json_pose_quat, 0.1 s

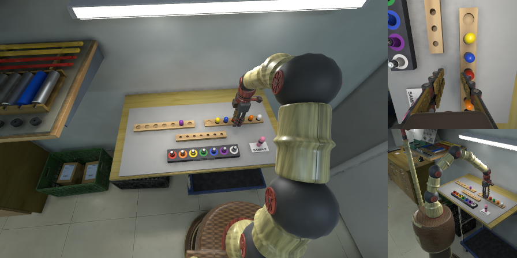R 621 -30 96, -1 0 -100, 99 12 -1, 40. Camera 49 193 862, 55 2 -83, 3 -100 0
{"arm": {"position": [0.621, -0.030, 0.096], "rotation": [0.003, -0.664, -0.748, 0.004], "gripper": 0.040}}

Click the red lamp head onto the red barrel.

{"arm": {"position": [0.659, -0.034, 0.092], "rotation": [-0.001, -0.664, -0.748, 0.002]}}
